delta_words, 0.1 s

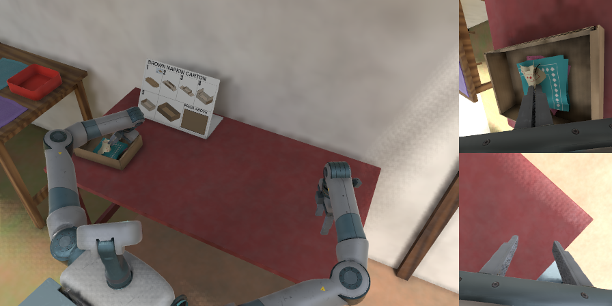R 354 1178 843, 0 100 -1, 8 -1 -100, 71. L -529 1297 1368, -57 79 22, 74 61 -29, 2. Base. Camera 2158, 1 70 71, 100 -2 0

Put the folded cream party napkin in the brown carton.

R right 0 tipaway 0 L right 7 down 11 near 3 tipaway 1 tipleft 4 open 3 B500500500
